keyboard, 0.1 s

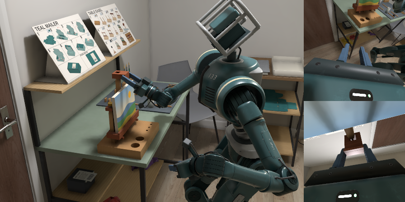R -133 484 1436, -83 -49 27, -31 0 -95, 51. L 70 668 967, -48 48 73, 83 1 55, 32. Base. Camera 835, -1 39 92, 100 3 0

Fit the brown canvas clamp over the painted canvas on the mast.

R> f2 x10
